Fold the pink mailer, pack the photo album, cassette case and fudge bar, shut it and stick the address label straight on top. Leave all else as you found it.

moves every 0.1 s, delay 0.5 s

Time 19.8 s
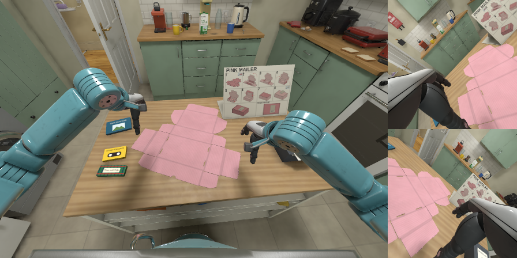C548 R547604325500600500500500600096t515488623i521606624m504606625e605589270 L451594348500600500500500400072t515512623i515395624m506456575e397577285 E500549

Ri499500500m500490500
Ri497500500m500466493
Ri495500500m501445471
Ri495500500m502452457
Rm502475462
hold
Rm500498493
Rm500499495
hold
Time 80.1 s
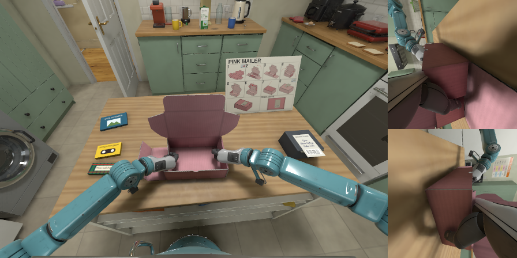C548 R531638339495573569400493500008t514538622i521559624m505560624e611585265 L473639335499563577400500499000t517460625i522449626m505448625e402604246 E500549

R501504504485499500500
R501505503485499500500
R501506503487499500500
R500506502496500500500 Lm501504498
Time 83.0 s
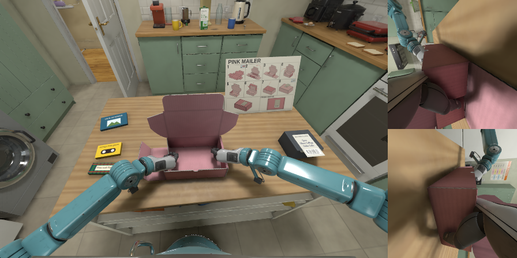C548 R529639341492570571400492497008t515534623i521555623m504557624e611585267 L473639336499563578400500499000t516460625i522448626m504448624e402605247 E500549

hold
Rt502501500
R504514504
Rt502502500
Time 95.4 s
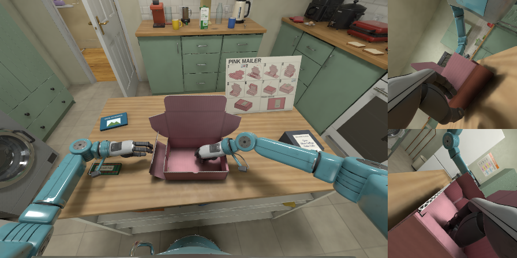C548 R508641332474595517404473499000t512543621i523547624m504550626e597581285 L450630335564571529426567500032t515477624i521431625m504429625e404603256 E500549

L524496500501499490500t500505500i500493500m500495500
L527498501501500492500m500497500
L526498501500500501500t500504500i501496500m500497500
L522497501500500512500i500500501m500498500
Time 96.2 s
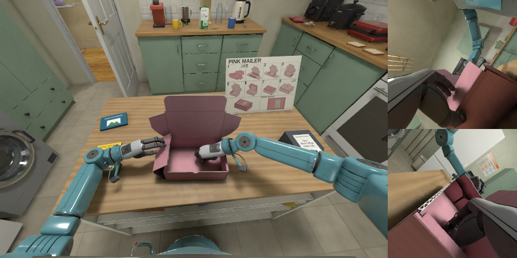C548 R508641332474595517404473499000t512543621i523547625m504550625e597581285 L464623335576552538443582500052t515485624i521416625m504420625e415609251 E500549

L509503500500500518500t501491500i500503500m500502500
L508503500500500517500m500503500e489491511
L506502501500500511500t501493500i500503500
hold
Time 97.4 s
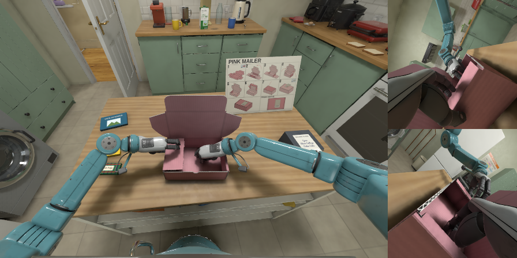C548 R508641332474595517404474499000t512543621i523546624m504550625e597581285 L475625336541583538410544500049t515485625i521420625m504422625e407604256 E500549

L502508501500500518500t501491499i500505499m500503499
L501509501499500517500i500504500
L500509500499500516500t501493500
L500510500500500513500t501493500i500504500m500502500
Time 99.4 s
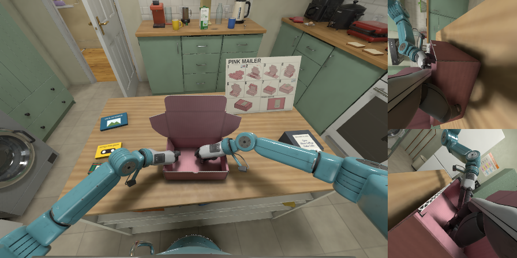C548 R508641332474595517404473499000t512543621i523547624m504550625e597581285 L472638336502576565400502500017t514468622i521436623m504437623e403603253 E500549

L496510506502502500500t501481493i499510496
L497506507501502499500t501485495i500507498m500502500e498499503
L498502506500502499500t501490497i500505499m500501500
L498500505500502499500t502482493i500511496m500504498
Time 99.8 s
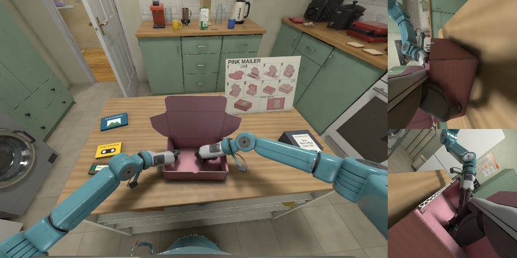C548 R508642333474595517404473499000t512543621i523547625m504550625e597581285 L472638339504570572400507499014t517467623i521439624m504439623e402604251 E500549

Lt502479492i499513495m500506498
Lt502477491i499516494m500508498
Lt503477490i499516494
Lt503475490i499517494m501509497
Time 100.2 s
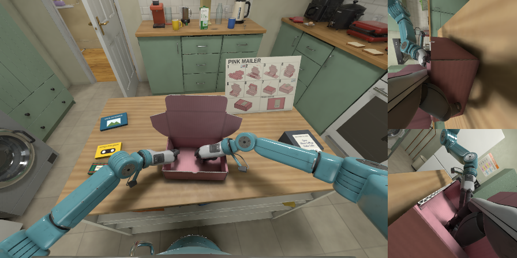C548 R508641332474595517404473499000t512543621i523547624m504550625e597581285 L472638339503572569400506498012t516465622i521438624m504438624e403604251 E500549

Lt503474488i499517493m501509496
Lt503473488i499518493m501509496
hold
hold
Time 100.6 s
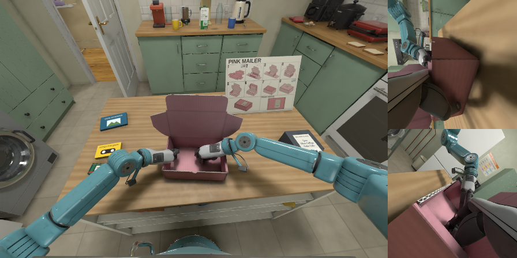C548 R508641332474595517404473499000t512543621i523547625m504550625e597581285 L472638339504573569400506499010t516464622i521439624m504439624e402603252 E500549

hold
L500504504502502499500t503476489i499515494m500508497
L500507505504502499500t502480492i500512495m500507498
L499509504504502499500t502484494i500510497m500505499
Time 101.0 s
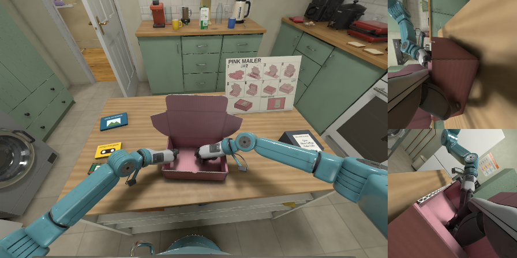C548 R508641332474595517404473499000t512543621i523547625m504550625e597581285 L472638339504572569400506499008t516463622i521440624m505440624e402603252 E500549

L499512504504503499500t502486495i500508497m500504498
L498515505505503499500t501488496i499507498m500503499
L498517506506503500500t501488496i499505498
Lt500489497m500502500
L498518505t500492498i500503499m500501500
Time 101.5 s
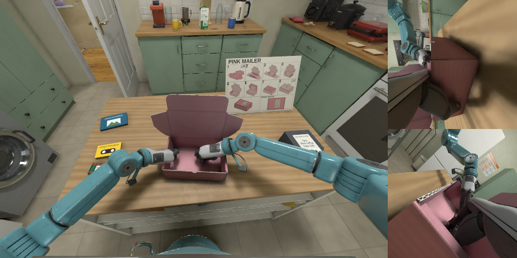C548 R508641332474595517404474499000t512543621i523547625m504550625e597581285 L472638340504571570400506500008t516463623i521441624m505440624e402603252 E500549

L498517504t500497499i501500500m500499500
Lt500501500i500498501
L498516504i500497501m500498500
Lt501501500i500497500m500497500
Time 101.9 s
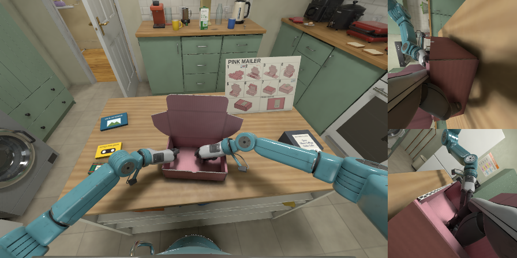C548 R508642333474595517404474499000t512543621i523547625m504550625e597581285 L472638340505570571400507501009t516465623i521441624m505441624e402603253 E500549

hold
L497515504505503499500
Rt500501500i501503501
hold
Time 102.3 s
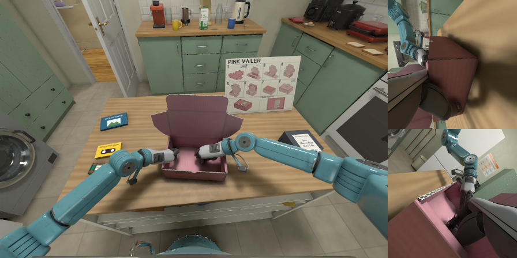C548 R508641332474595517404473499000t512543621i523547625m504550625e597581285 L472639341505570571400506501010t516466623i521442624m505440624e402603253 E500549

Lt500499499
hold
hold
L496513504504502500500
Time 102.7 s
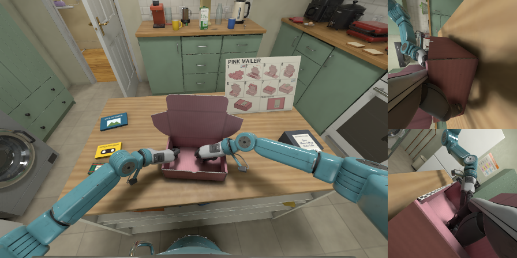C548 R508641332474595517404473499000t512543621i523547625m504550625e597581285 L472639341506570571400507502015t516468623i521439624m505438624e402603253 E500549

L496504504499503500500
L497496505495503500500
L497494506497502499500
hold
L499499501501501499500i500502500
hold
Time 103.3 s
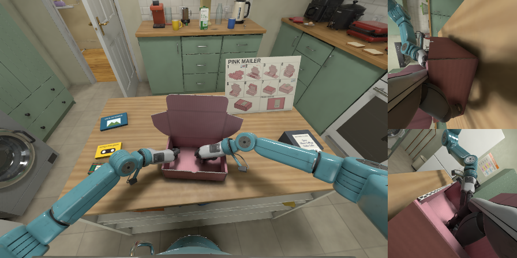C548 R508641332474595517404473499000t512543621i523548625m504550626e597581285 L472639340506571570400506502015t516469623i521439624m505438624e402603253 E500549

L500500501i499503500
Lt499500502i500497501m500503501
L500501501i500496501
L500502501501501500500m500498501
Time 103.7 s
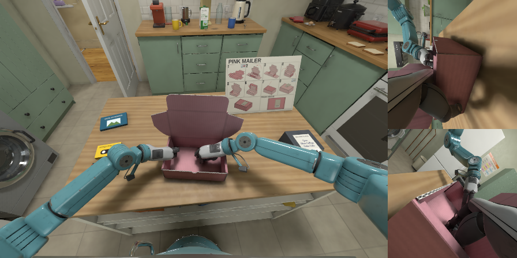C548 R508641332474595517404474498000t512543621i523547625m504550626e597581285 L472637341507574566400506504016t516468622i521437624m505437624e400601256 E500549

Lt500496500
L500503501501500500500t500495500
L500503501501500500500
Lt500496499i500505499m500503499
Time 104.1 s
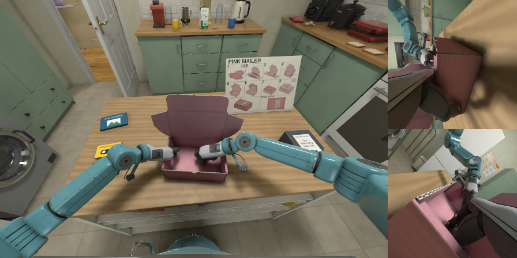C548 R508641332474595517404474498000t512543621i523547625m504550626e597581285 L472637341508574567400507504016t516468623i521437625m505438625e400601256 E500549

L500503501501501500500t502483493i499513496m500507497
Lt503472487i499520493m500511496
L501502501t504469485i499518493m500510496
L502502500501501499500t504470485
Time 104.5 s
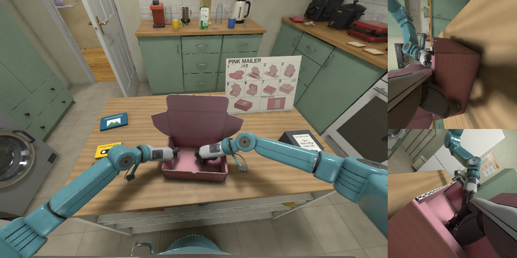C548 R508641332474595517404473498000t512543621i523547625m504550626e597581285 L472637341508573568400506505016t515465625i521434626m505435626e400601256 E500549

L502502500
hold
hold
L502505500502502499500t504474487i499511496m500506498
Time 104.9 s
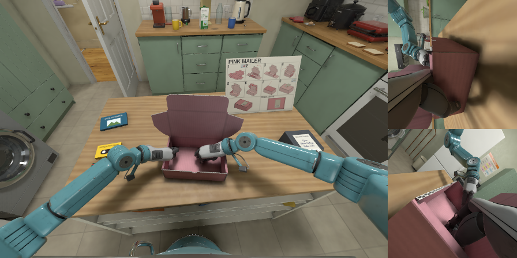C548 R508641332474595517404474498000t512543621i523547625m504550626e597581285 L472638341508572569400506506005t515461623i521443623m505441623e400600256 E500549

L502508500504502499500t503478490i500508497m500504499
L502511500504501499500t503482492i500506498m500503499
L502514500504501499500t502484494
L502517500505502499500t502485494i500505498m500502499
L501519500506502500500t502486495i500504498m500501499
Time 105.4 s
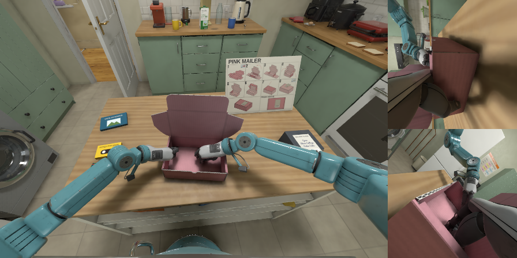C548 R508641332474595517404474498000t512543621i523547625m504550626e597581285 L471638341508572569400506505004t515461623i521443623m504442623e400601256 E500549

Ri500502501 L501519499t502487496i500503499
L501518499505503500500t502491497i499502499
Lt501497499i500501500m500501500
L501517500t501500500i500499500m500500501
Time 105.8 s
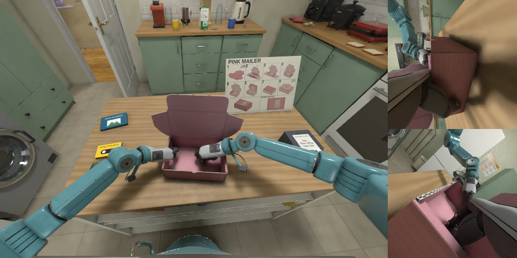C548 R508641332474595517404474499000t512543621i523547625m504550626e597581285 L472638342508571570400507504005t515462623i521443623m504442624e401601256 E500549

Lt501501500m500499500
Lt501501500i500498500m500497500
Lt501501499i500497500m500497500
Lt501501499i500497500m500497500
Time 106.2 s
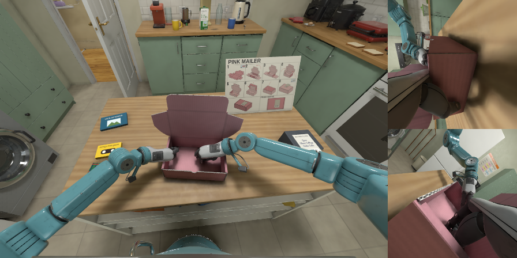C548 R508641332474595517404473499000t512543621i523548625m504550626e597581285 L472639342507570571400507504006t514463623i521443623m504441623e401602255 E500549

Rt500500501 Lt501501499i500499500
hold
Li500501500
hold
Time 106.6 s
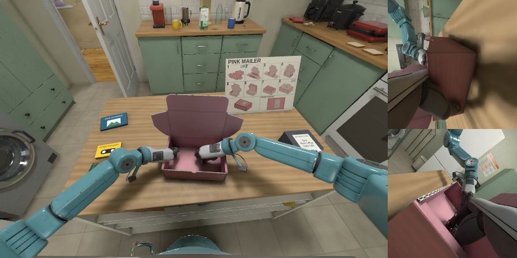C548 R508641332474595517404473498000t512543621i523548625m504550626e597581285 L472639342509570571400508505010t514466624i521442623m504440624e400601256 E500549

L499515499
L499513500
L499504500500501501500
Rt500499499 L499496501495501501500
L499493502497501500500t500502501i500499501
Rt500499500 Lt500503501i500497501m500498501e501500499
Lt500503501i500496501
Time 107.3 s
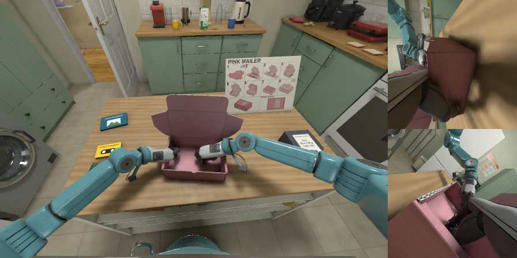C548 R508641332474595517404473498000t512543622i523548625m504551626e597581285 L472639342510570571400508506014t515468623i521440623m504437624e400601256 E500549

Li500496501m500498501
hold
hold
R501485498500502499500 L500490499495500501500t500501500i500499500m500499500
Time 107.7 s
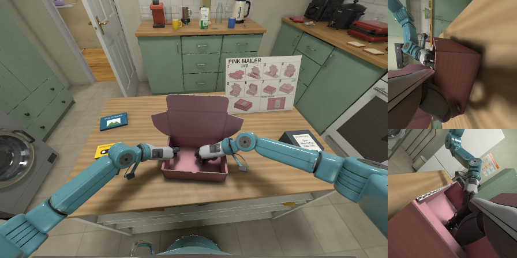C548 R508641331474595516404473498000t512543621i523548625m504551626e598581284 L472638341509575566400507506014t515468623i521440623m504437624e400600258 E500549

R501463496500504499500t500498501i501503501m500501500 L500480497490501501500t500502500i500498500m500498500
R500447495501505500500t499493501i501507502m500505500 L499475495487501501500
R503448493500505500500t499491501i500508501m500506500 L498476494487501501500i500498500
R512456491499506501500t500490501i500513502m500508500 L498476495487501501500
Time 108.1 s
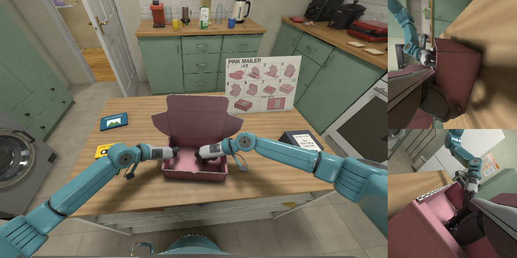C548 R508641332474595516404473498000t512543621i523548625m504550626e597581285 L472637341510574567400507507021t515471624i521436625m504435625e400600257 E500549

R523466490497508501500t501495501i499505500m500504500e526478488 L497476496487500501500t501502500i500498500m500498500
R532479489496509501500t502495501i499506499m500506500 L494477495487499500500
R537490489496509501500i499502498 L490479494488499500500t500503500i500497500m500497500
R539496489496509501500t502495501i499505499m500506500 L485482495489498499500
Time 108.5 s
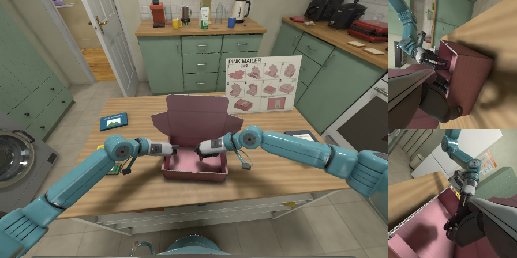C548 R509628330475595518403474503000t512541622i524552626m504552626e603574285 L472631339510581557400507507024t515473624i521434625m504434625e399598261 E500549

R541497490496509501500t501497501i499503500m500503500 L482485496490496499500t500504500i500497500m500497500
R541497490496509501500t501495501i499505500m501505500 L480489496491495499500
R541498489496509501500t501498500i500503500 L480491497493496499500t500503500i500497500m500497500
R540498489496509501500t501496501i500505500m500506500 L479493497494496499500t500503500m500497500
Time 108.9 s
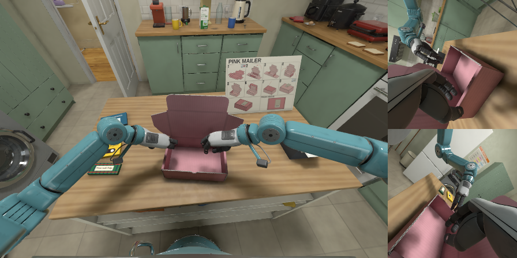C548 R517613326476596518405474514014t512532623i523561627m503560625e613565280 L470621337509591542400507505028t515474624i521432625m504432625e398593268 E500549

R540497490496509501500t501499500i500502500m500502500 L479493497495495499500t500503500i500497500m500497500
R541498490496509501500t500495500i500505500m500505500 L479494497495495499500t500503500i500497500m500497500
R538498490496508501500 L480494497495496499500i500498500
R524498494497505501500t500496500 L487497498497497499500
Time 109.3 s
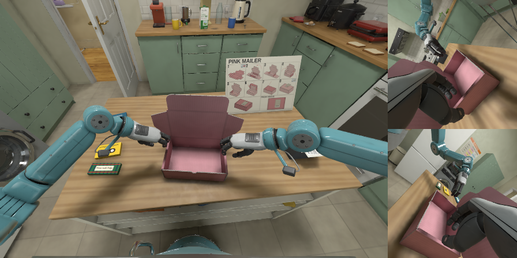C548 R534611321477596516408473528024t514527624i521566626m504565625e625559267 L463614334508596528400509499034t515478624i521429625m504429625e394589269 E500549

R509500498
hold
R500501500500500499500
hold
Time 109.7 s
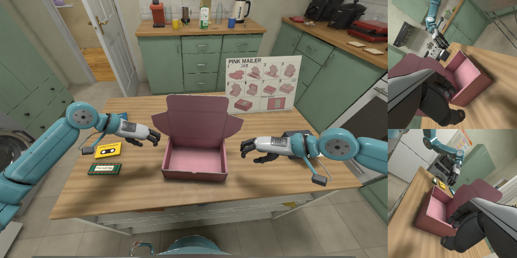C548 R552610317477596514413474542032t515524624i521570626m504570625e632551252 L454611333508597521401510492041t515481624i521425625m504425625e389586267 E500549

hold
hold
R500496500 L491498510499492500500t500503500i500498500m500498500
R500493500 L481497519498485500500i500497500m500497500
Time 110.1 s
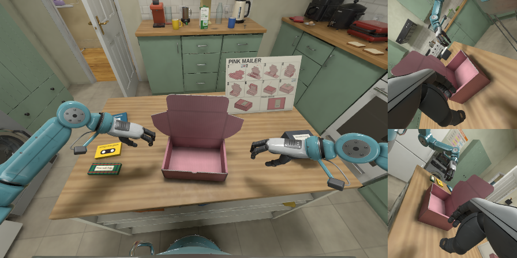C548 R558610315477597512415474547039t515520624i521573626m504573625e633548247 L451610332509598519401511489043t515482624i521424625m504424625e387584265 E500549

R500491501 L476496523498481500500t500504500i500496500m500496500
R500491501 L477496522499481500500
R500491500 L478495523499481500500t500505500i500496500m500496500
R500491499 L477496523499481500500t500503500i500498500m500498500
